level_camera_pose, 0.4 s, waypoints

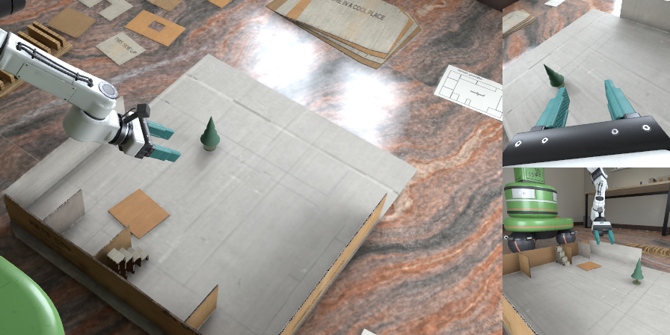R -89 1300 1136, 79 56 24, 28 0 -96, 59. Camera 1466, 6 77 64, 100 -8 0
R478825534579556524528500404059

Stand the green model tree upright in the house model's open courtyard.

R493830564567555550560500420059
